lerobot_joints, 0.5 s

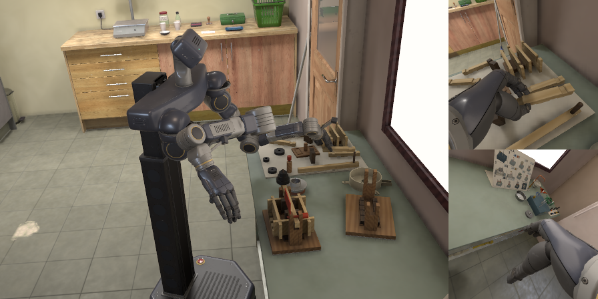R joints -11 106 65 121 -80 -96 -79, 321 -440 1119, 0 0 -100, 85 -53 0, 96, tips 15 -12 123, 21 106 124, 4 106 125, -13 107 122, -28 104 102. L joints 41 34 -39 79 -22 -89 107, 553 461 871, 45 14 -88, 26 -97 -3, 15, tips 14 -31 124, 24 -61 126, 6 -62 125, -10 -43 56, -22 -42 51. Torso joints 579. Base. Camera 708 -1459 1908, -30 83 -48, 95 31 -7
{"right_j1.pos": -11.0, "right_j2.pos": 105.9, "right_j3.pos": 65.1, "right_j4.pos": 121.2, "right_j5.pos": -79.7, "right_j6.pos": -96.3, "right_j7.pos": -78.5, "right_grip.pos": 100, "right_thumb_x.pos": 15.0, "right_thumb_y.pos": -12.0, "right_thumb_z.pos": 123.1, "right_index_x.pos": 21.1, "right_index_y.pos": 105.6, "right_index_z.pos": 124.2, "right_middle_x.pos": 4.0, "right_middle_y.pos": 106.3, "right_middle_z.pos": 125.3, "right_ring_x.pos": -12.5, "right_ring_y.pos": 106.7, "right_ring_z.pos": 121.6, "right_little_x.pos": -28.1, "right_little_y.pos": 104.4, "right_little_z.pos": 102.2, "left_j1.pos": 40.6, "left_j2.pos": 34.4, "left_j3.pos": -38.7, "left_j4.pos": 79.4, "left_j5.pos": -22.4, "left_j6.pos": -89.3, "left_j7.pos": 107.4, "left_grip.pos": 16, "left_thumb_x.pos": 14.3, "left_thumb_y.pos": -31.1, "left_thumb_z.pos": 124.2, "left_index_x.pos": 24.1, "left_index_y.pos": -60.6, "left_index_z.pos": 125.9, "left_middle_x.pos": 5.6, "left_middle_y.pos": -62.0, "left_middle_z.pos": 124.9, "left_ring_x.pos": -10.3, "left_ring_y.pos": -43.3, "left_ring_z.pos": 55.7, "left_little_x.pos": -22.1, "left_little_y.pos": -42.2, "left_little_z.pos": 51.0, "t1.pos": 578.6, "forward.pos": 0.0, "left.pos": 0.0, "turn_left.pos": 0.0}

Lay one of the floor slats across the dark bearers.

{"right_j1.pos": -11.0, "right_j2.pos": 106.0, "right_j3.pos": 65.0, "right_j4.pos": 121.2, "right_j5.pos": -79.7, "right_j6.pos": -96.3, "right_j7.pos": -78.5, "right_grip.pos": 100, "right_thumb_x.pos": 14.9, "right_thumb_y.pos": -12.0, "right_thumb_z.pos": 123.1, "right_index_x.pos": 21.1, "right_index_y.pos": 105.6, "right_index_z.pos": 124.3, "right_middle_x.pos": 3.9, "right_middle_y.pos": 106.3, "right_middle_z.pos": 125.3, "right_ring_x.pos": -12.6, "right_ring_y.pos": 106.7, "right_ring_z.pos": 121.6, "right_little_x.pos": -28.1, "right_little_y.pos": 104.3, "right_little_z.pos": 102.2, "left_j1.pos": 30.4, "left_j2.pos": 48.1, "left_j3.pos": -36.3, "left_j4.pos": 76.7, "left_j5.pos": -22.1, "left_j6.pos": -108.9, "left_j7.pos": 112.6, "left_grip.pos": 0, "left_thumb_x.pos": 18.1, "left_thumb_y.pos": -57.7, "left_thumb_z.pos": 114.2, "left_index_x.pos": 21.4, "left_index_y.pos": -45.8, "left_index_z.pos": 120.2, "left_middle_x.pos": 5.9, "left_middle_y.pos": -51.8, "left_middle_z.pos": 120.3, "left_ring_x.pos": -10.6, "left_ring_y.pos": -43.6, "left_ring_z.pos": 55.4, "left_little_x.pos": -21.7, "left_little_y.pos": -42.2, "left_little_z.pos": 51.1, "t1.pos": 578.0, "forward.pos": 0.0, "left.pos": 0.0, "turn_left.pos": 0.0}
